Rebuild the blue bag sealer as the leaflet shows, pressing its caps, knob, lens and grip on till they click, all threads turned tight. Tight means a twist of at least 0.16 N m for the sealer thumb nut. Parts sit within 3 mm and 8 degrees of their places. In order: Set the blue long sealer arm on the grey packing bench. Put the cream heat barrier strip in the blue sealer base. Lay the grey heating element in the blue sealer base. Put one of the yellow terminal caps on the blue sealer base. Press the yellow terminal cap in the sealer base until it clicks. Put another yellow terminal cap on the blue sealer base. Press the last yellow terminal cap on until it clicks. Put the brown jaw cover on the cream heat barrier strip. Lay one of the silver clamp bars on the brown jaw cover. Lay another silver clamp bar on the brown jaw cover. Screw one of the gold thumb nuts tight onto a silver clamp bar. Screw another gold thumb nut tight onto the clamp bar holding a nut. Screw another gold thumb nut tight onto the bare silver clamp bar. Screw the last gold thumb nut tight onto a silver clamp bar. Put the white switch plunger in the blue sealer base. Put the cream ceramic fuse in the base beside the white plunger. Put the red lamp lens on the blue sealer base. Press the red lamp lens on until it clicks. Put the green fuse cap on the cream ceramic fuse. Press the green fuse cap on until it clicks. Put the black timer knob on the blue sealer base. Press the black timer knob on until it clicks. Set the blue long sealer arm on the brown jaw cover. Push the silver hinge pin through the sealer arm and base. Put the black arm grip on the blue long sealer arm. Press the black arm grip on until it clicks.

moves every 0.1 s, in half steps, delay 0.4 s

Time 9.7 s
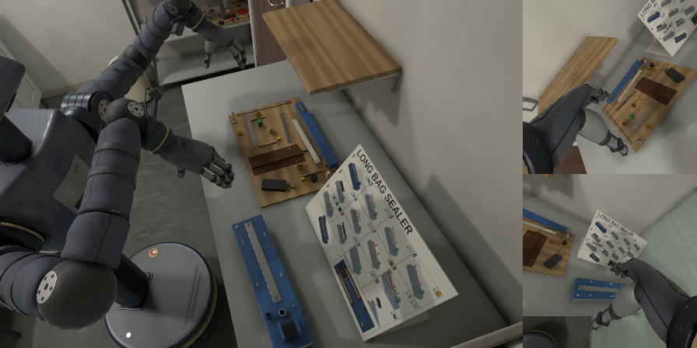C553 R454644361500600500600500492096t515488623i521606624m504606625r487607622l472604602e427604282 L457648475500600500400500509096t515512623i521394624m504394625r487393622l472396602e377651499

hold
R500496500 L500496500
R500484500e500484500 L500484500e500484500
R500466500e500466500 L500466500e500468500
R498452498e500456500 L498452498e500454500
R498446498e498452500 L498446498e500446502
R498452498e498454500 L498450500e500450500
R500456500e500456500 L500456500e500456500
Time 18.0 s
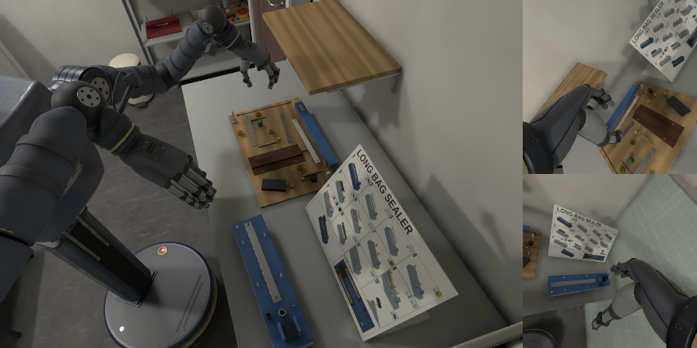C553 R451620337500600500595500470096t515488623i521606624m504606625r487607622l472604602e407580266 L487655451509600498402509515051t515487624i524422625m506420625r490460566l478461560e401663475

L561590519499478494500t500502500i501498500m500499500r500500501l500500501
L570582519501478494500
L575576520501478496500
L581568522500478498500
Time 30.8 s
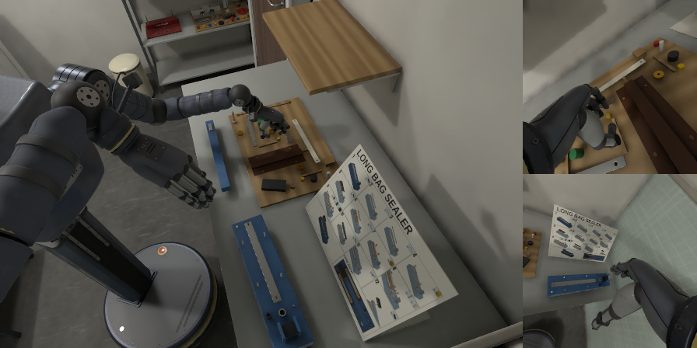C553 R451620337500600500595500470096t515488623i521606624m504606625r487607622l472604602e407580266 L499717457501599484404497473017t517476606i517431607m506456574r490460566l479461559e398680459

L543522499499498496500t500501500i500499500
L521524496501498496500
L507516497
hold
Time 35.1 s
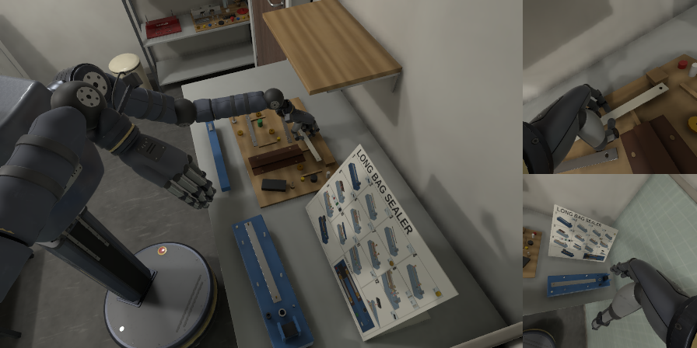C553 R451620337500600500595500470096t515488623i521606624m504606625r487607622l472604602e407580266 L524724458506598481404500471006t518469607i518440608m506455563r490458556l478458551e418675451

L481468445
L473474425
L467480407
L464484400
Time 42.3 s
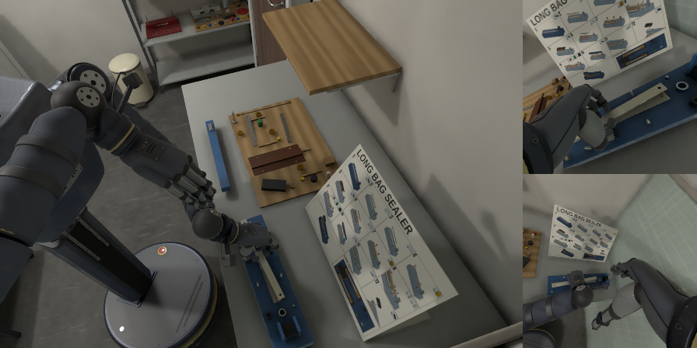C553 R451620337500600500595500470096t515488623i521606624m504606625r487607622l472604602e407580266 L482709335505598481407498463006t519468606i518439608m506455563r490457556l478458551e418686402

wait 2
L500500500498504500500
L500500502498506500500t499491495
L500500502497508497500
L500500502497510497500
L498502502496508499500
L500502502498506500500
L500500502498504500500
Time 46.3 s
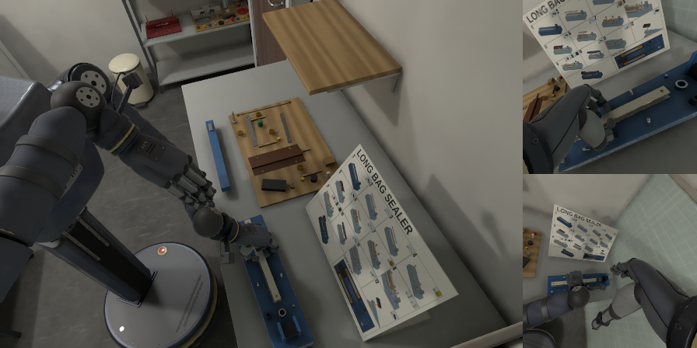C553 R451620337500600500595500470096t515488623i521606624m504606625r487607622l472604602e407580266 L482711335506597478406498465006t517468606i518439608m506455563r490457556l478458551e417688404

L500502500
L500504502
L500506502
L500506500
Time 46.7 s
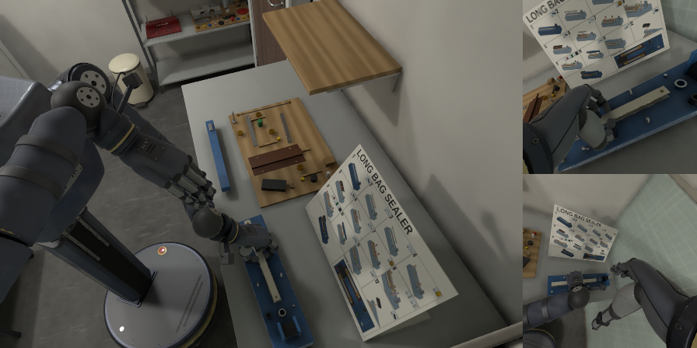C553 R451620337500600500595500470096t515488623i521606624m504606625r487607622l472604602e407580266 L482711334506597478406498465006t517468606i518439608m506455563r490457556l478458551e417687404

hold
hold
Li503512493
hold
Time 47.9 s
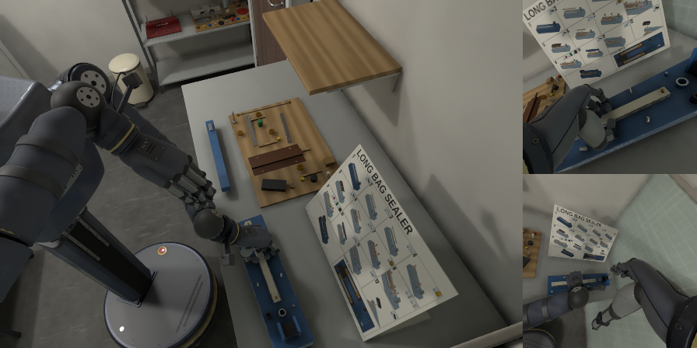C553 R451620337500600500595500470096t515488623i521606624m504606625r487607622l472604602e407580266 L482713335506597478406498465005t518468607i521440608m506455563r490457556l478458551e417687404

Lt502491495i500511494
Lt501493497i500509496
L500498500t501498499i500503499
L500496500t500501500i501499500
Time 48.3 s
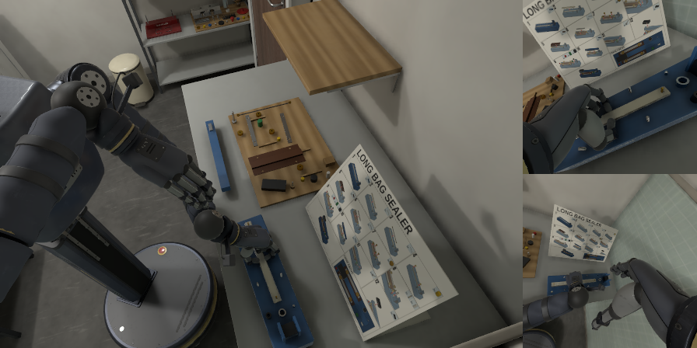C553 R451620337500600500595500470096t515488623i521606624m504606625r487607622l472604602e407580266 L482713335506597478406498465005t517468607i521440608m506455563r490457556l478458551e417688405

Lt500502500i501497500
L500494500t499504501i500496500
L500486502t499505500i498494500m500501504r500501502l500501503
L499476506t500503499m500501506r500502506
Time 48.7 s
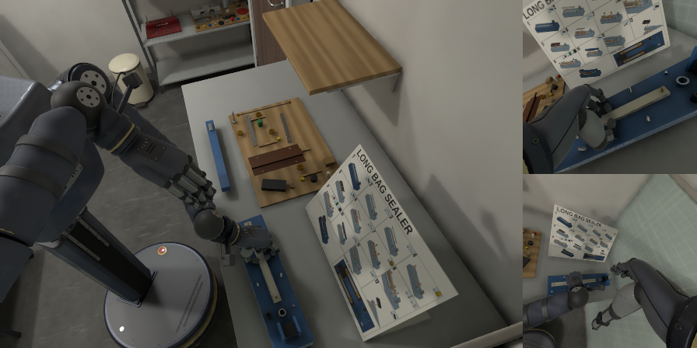C553 R451620337500600500595500470096t515488623i521606624m504606625r487607622l472604602e407580266 L482713335506597478406498465006t518468607i520440608m506455563r490457556l478458551e417688405

L501470523502494500500i498497500m500500507r500501505l501502506
L503468544502488500500i498499500m500500506
L504474568500482500500m500500505r500500502l500500503
L503482589500478500500r500500502l500500502
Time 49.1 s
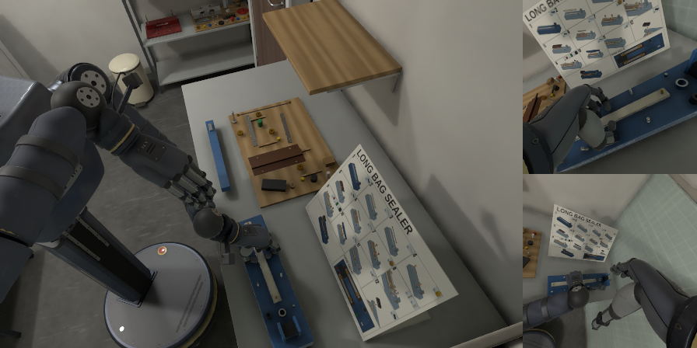C553 R451620337500600500595500470096t515488623i521606624m504606625r487607622l472604602e407580266 L482710335506597478406498465013t517473607i519434608m506456566r490458559l478459553e417687405

L505490601502474500500m500500502r500500502e490506555
L504496605502472500500r500500502e490504557
L504500607502472500500l501500501e484504556
L504504607502472500500r500501501e480504555
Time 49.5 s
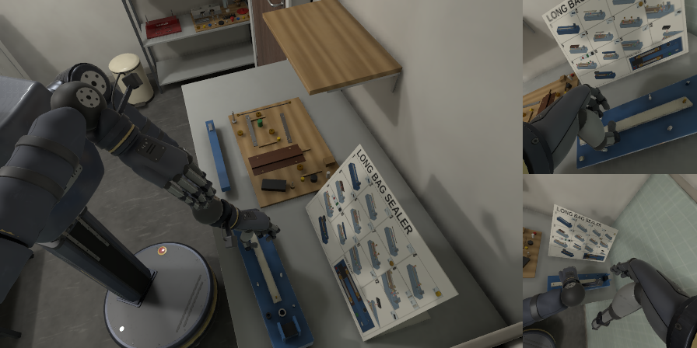C553 R451620337500600500595500470096t515488623i521606624m504606625r487607622l472604602e407580266 L483705346508597479410498456014t517473606i517433608m506456573r490459563l478460557e417688408

L504506607504472501500r500501501e478500553
L502506605502472500500r500501501e477500552
L502508607502472500500e477498552
L502510607502472500500
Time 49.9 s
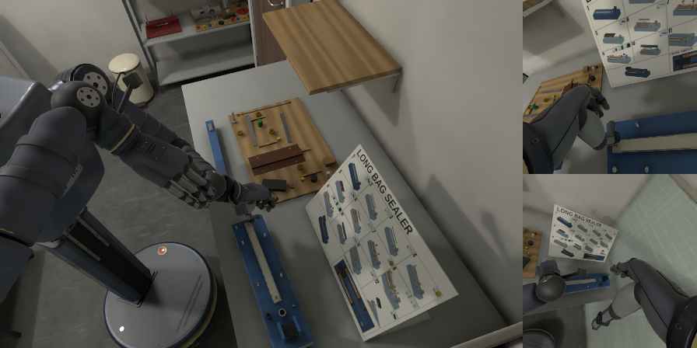C553 R451620337500600500595500470096t515488623i521606624m504606625r487607622l472604602e407580266 L484704372512598482423498437014t517473606i517433608m506456574r490459565l479461559e413689423

L504510605502474500500
L502510605502474500500
L502510605502474500500
L502510607502472502500e481488543
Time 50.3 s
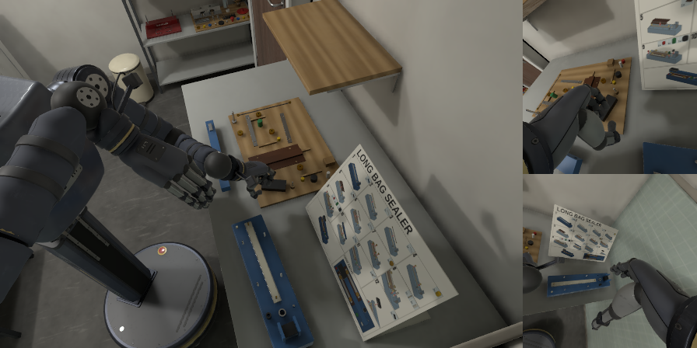C553 R451620337500600500595500470096t515488623i521606624m504606625r487607622l472604602e407580266 L485706395515598486437499422014t517473606i517433608m506456574r490460566l479461559e408689434

L500510606502472502500e483486543
L500512606502474500500
L500512604502474500500
L500510606502474500500
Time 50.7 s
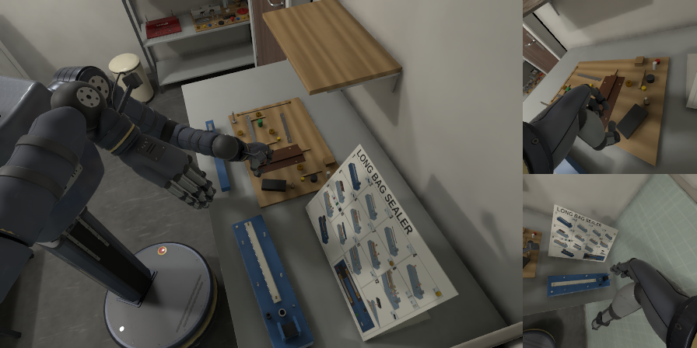C553 R451620337500600500595500470096t515488623i521606624m504606625r487607622l472604602e407580266 L485708417517598490454499411014t517473606i517433608m506456574r490460566l479461559e403687443

L500512606502474502500e489486530
L500512606502474502500e492486529
L500512606502474500500e495486523
L500512604502474500500e497488522
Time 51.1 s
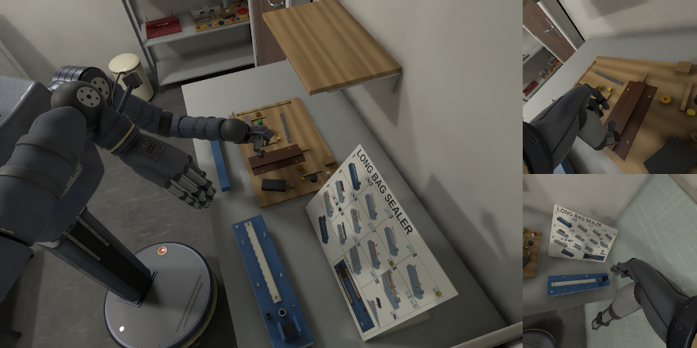C553 R451620337500600500595500470096t515488623i521606624m504606625r487607622l472604602e407580266 L485711440518598494472499404014t517473606i517433608m506456574r490460566l479461559e398685451

L498512604502474500500e502486521
L498512606502474500500
L496514605502474502500
L496516605500476502500
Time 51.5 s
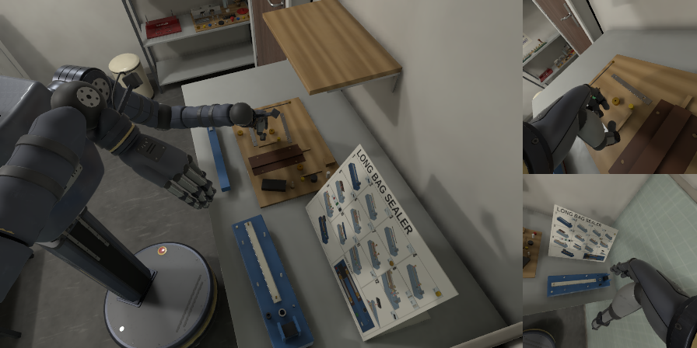C553 R451620337500600500595500470096t515488623i521606624m504606625r487607622l472604602e407580266 L486713463517598498491500400014t517473606i517433608m506456574r490460566l479461559e397682456

L496516604500476500500
L495518597502476500500e519480516
L496518583502480500500
L496522567502486500500
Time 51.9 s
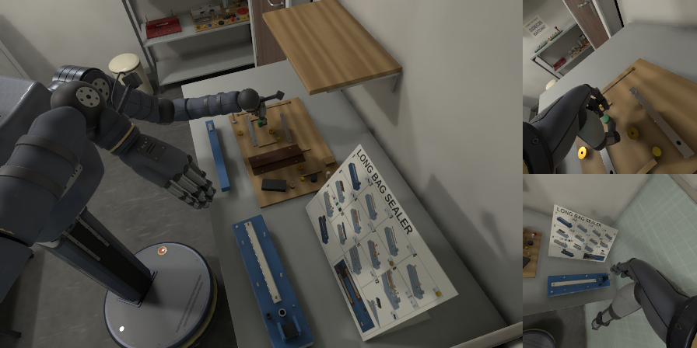C553 R451620337500600500595500470096t515488623i521606624m504606625r487607622l472604602e407580266 L485716483516599501507500400014t517473606i517433608m506456574r490460566l479461559e398680459

L497522544502490500500
L497522524
L498512510500498500500
hold
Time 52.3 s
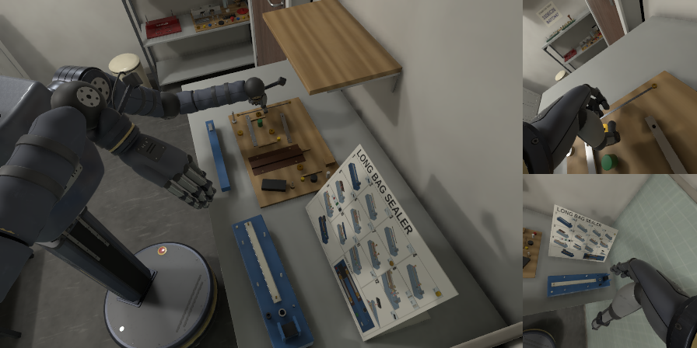C553 R451620337500600500595500470096t515488623i521606624m504606625r487607622l472604602e407580266 L484721505515599504524500403014t517473606i517433608m506456574r490460566l479461559e403675462

hold
L500500498
hold
hold
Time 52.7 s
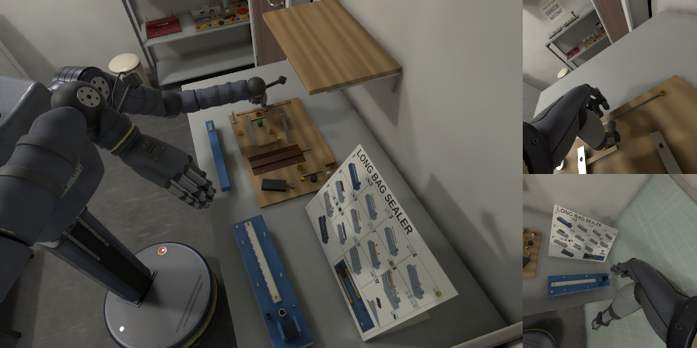C553 R451620337500600500595500470096t515488623i521606624m504606625r487607622l472604602e407580266 L484724508515599504526500403014t517473606i517433608m506456574r490460566l479461559e404675462

hold
L500504500t500498500i500501500
L500512500t500493498i501507497m500500499r500500499l500500499
L502518500t500497500i500504500m500500501r500500501l500500501
L502522498t500495498i501506498m500500499r500500499l500501500
L500518498t501486494i502512494m500500497r500499498l500500498
L500512500500500498500t500501500i500501500m500500501r500500501l501500500
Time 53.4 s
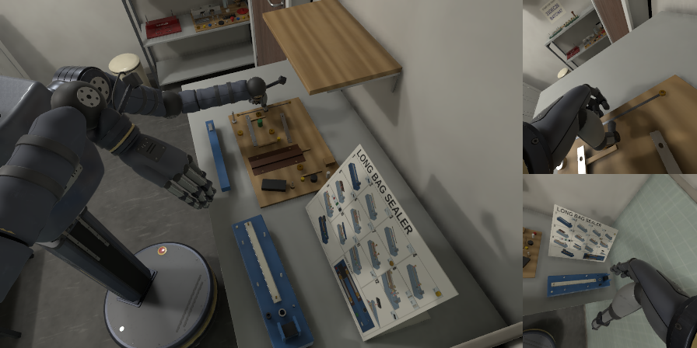C553 R451620337500600500595500470096t515488623i521606624m504606625r487607622l472604602e407580266 L484725508515599504526500403012t517472606i517434608m506456574r490460566l479461559e404675462

Lt501496499i501505499m500500499r500500499l500500499
Lt500507504i499493504m500500502r500500502l500500501
Lr500500501l500500501
hold
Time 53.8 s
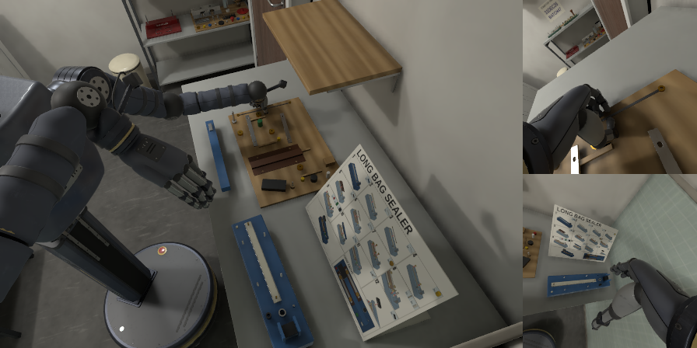C553 R451620337500600500595500470096t515488623i521606624m504606625r487607622l472604602e407580266 L484729508515599504526500403000t518461602i519445603m507456572r490459564l479461558e405676461

Lt499504501i499497501
L500504500t499503501i499498501
hold
Lt499503502
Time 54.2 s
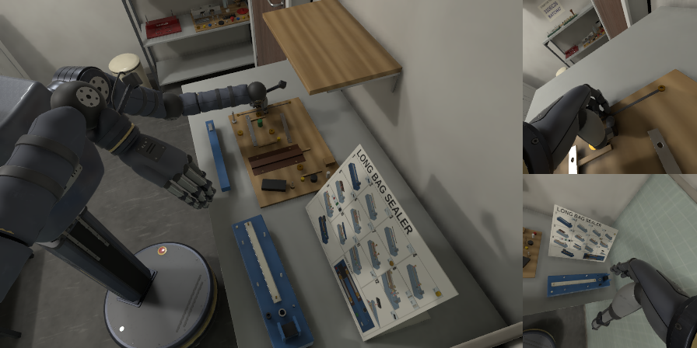C553 R450620337500600500595500470096t515488623i521606624m504606625r487607622l472604602e407580266 L484729508516599504526500403003t518466605i519439607m507456574r490460566l479461559e405676461

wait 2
Lt500497501i500504501
hold
Lt500496500i500505500
Lt500497500i501505500
Li501505500
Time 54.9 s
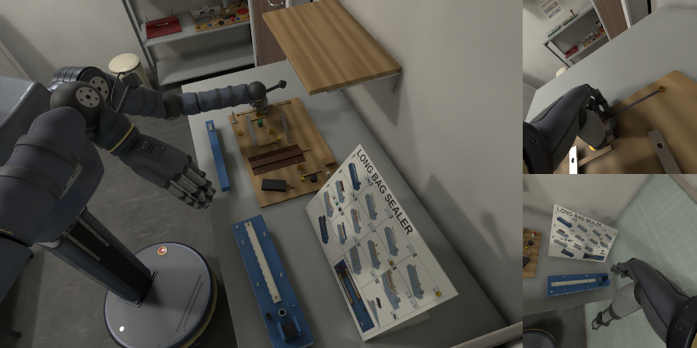C553 R450620337500600500595500470096t515488623i521606624m504606625r487607622l472604602e407580266 L484729508516599504526500403006t517468606i518438608m507456574r490460566l479461560e405676461

Lt500498500i501505500
Lt500498500i500504500
Lt500497500
Lt500501499i500501499
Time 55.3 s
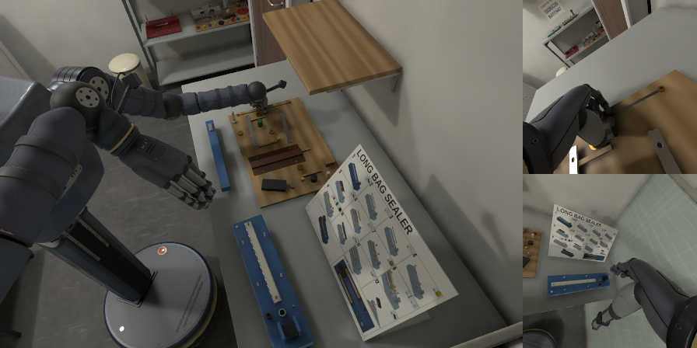C553 R450620337500600500595500470096t515488623i521606624m504606625r487607622l472604602e407580266 L484729508516599504526500403000t517464606i519444608m507456574r490460566l479461560e405676461

Lt501498498i501503497m500500498r500500497l500500498
Lm500500497
Li500504499m500500497r500500497l501500497
Lm500500497r500500497
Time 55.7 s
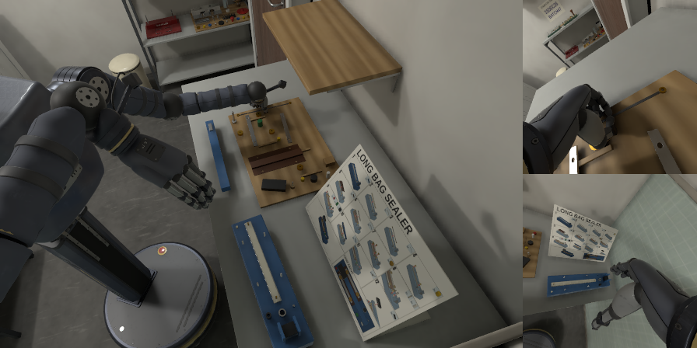C553 R450620337500600500595500470096t515488623i521606624m504606625r487607622l472604602e407580266 L484729508516599504526500403000t517463606i519447608m507456574r490460566l479461560e405676461

Lm500500497r500500497l501499497
hold
Lm500500497r500500497l500500498
L500502498m500500497r500499498l500500498
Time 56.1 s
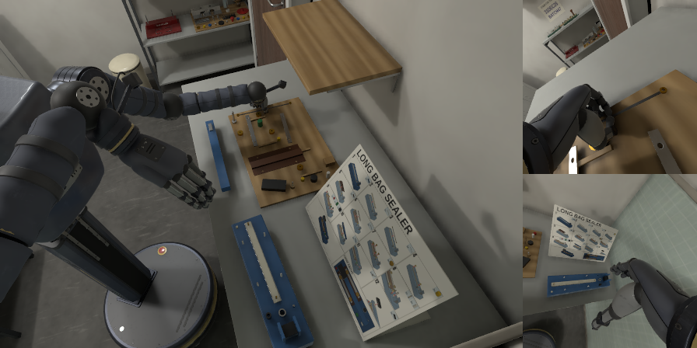C553 R450620337500600500595500470096t515488623i521606624m504606625r487607622l472604602e407580266 L484729508516599504526500403000t518464605i519448607m507456571r490460563l479461557e405676461

L500500498
L500496498m500499498r499499499l500499499
L500492500t500495498r499499499
L500486500
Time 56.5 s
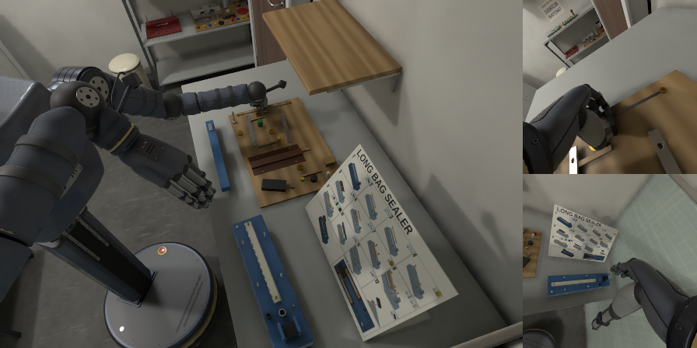C553 R450620337500600500595500470096t515488623i521606624m504606625r487607622l472604602e407580266 L484729508516599504526500403000t518464606i519448608m507456567r491460559l479460554e405676461

L500482500t500497499
L500482500i501502498m500501501r500500501l500500501
L500480500m500501502
L502478498r500500502l500500502
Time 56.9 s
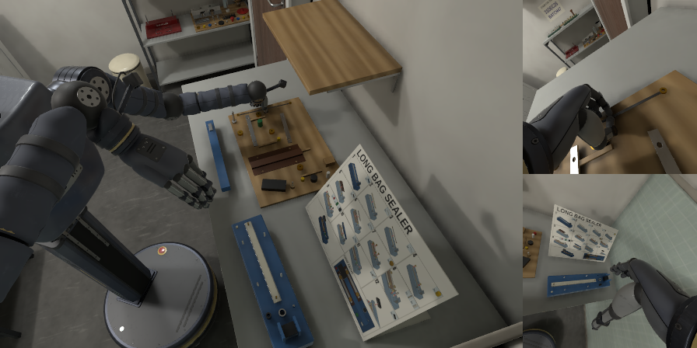C553 R451620337500600500595500470096t515488623i521606624m504606625r487607622l472604602e407580266 L484728508515599504526500403000t517464606i519448608m507455565r490459558l479459553e405676461

L508470490500504500500m500500502
L518464475500508500500
L525462452500512500500
L528466428498518500500e505502495
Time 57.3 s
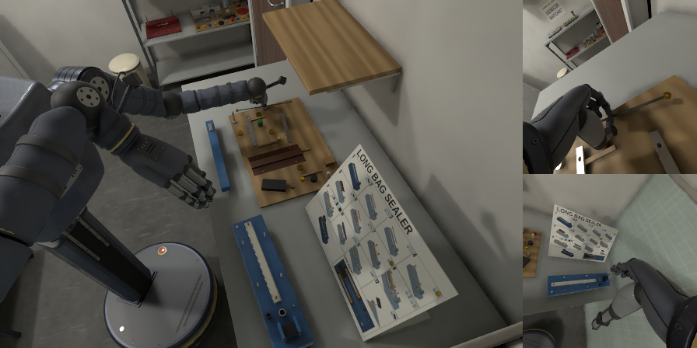C553 R451620337500600500595500470096t515488623i521606624m504606625r487607622l472604602e407580266 L484724508516599504526500403000t517464606i520448608m507456566r490459559l478459553e404675462

L528472410500524500500e500506492
L523478401500526500500e499512485
L518484396500526500500e500516482
L514486395500526500500i500503499
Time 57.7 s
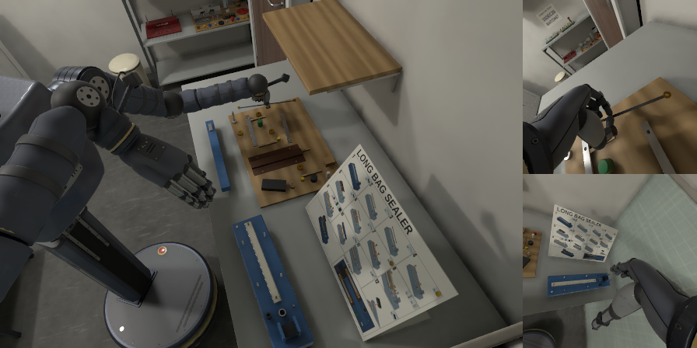C553 R451620337500600500595500470096t515488623i521606624m504606625r487607622l472604602e407580266 L488716501516599503519500402000t517464606i520448608m507456568r490458560l478459555e405675462

L511488394500526500500t501497499
L507490393498526500500m500500499r500500499l501500499
L503492392498526500500l501500500
L503494392500526500500e505512477
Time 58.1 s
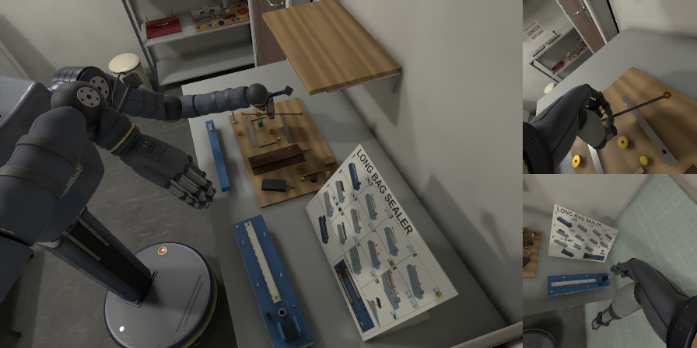C553 R451620337500600500595500470096t515488623i521606624m504606625r487607622l472604602e407580266 L493712476516599500498501400000t517464606i520448608m507456568r490458560l478459555e405678458

L501494392500526500500m499500501r500500501e509510477
L498494393500526500500e510510473
L496494393498524502500e511512470
L496494393498524500500
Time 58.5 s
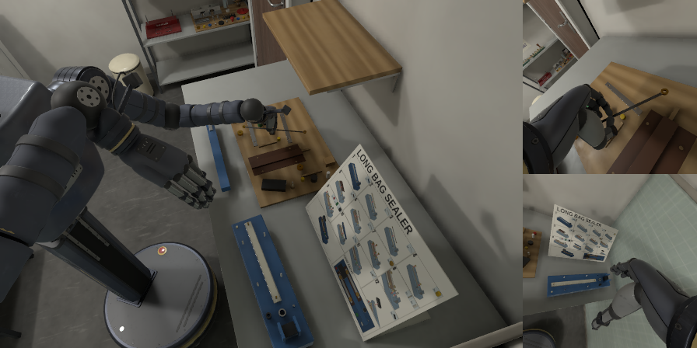C553 R451620337500600500595500470096t515488623i521606624m504606625r487607622l472604602e407580266 L494710453516599497479501402000t518464606i519448608m507456567r490459560l479459554e406682452

L494494392498526500500
L493494392500526500500
L493492392500526500500
L491494392498526500500e519508461
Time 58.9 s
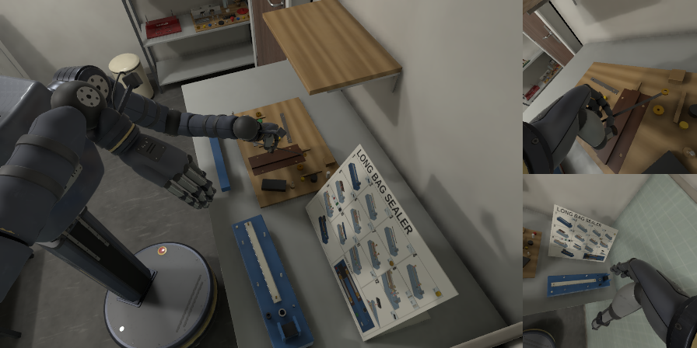C553 R451620337500600500595500470096t515488623i521606624m504606625r487607622l472604602e407580266 L494708430515599494462500408000t518464606i519448608m506456568r490459561l479459555e408684446

L490494394498524500500e519506461
L488494395500524502500e518504455
L488492393500526502500e517504450
L488492393498526500500e517504450
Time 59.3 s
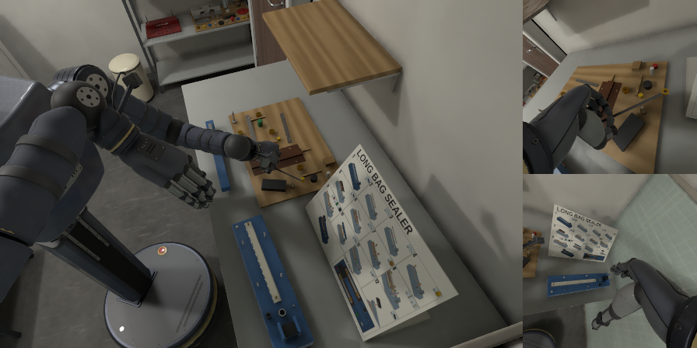C553 R451620337500600500595500470096t515488623i521606624m504606625r487607622l472604602e407580266 L492707406514599491445500417000t518464606i519448608m506456568r490459561l479459555e411686437

L486494393498526500500e517504448
L486492393498526500500e518500447
L486492393500526500500
L486492395500526500500
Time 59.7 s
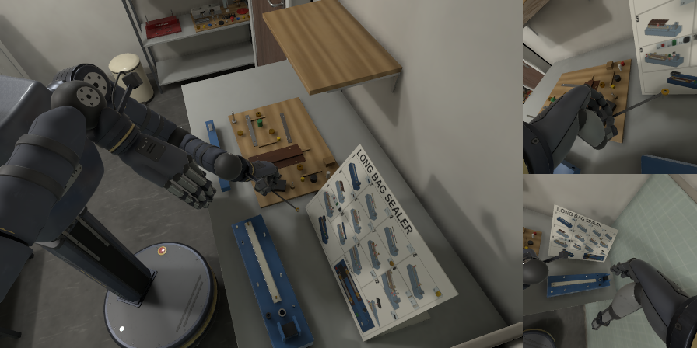C553 R451620337500600500595500470096t515488623i521606624m504606625r487607622l472604602e407580266 L489706384512599489430500428000t518464606i519448608m506456568r490459561l479459555e415687427

L486494395498524500500
L485494397498524500500
L486498405500524500500e513490450
L489500420500520500500e513488460
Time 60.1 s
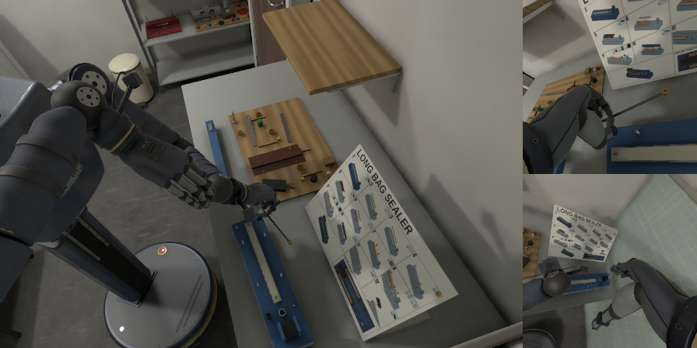C553 R451620337500600500595500470096t515488623i521606624m504606625r487607622l472604602e407580266 L486704361509599487418500443000t518464606i519448608m506456568r490459561l479459555e418687415

L492506441498514500500
L496514462498510500500
L498514481
L499506494500502500500
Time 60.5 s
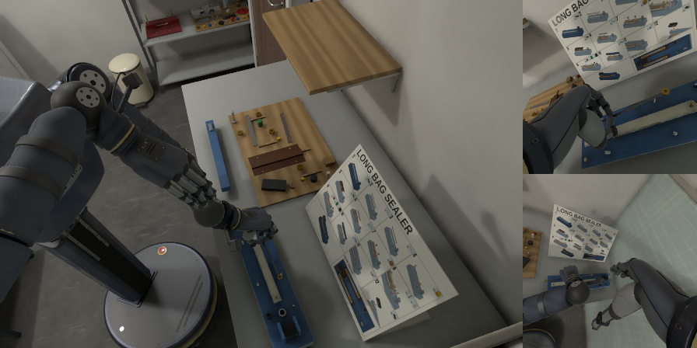C553 R451620337500600500595500470096t515488623i521606624m504606625r487607622l472604602e407580266 L483704340507599485410500457000t518464606i519448608m506456568r490459561l479459555e421685403

hold
hold
hold
hold
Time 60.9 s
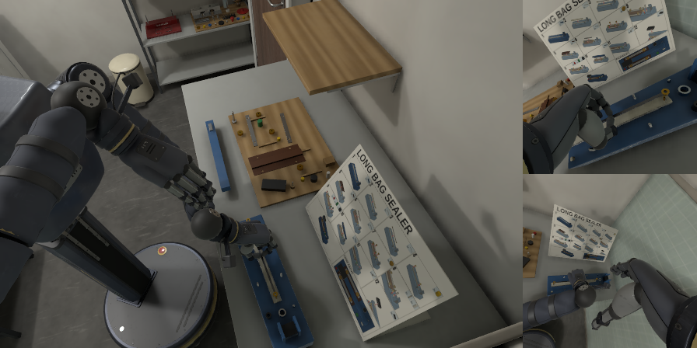C553 R451620337500600500595500470096t515488623i521606624m504606625r487607622l472604602e407580266 L483706335506599485408500462000t518464606i519448608m506456568r490459561l479459555e421685401

L498506500
L498512500502498500500
L500514500504498501500
L500512500504498501500
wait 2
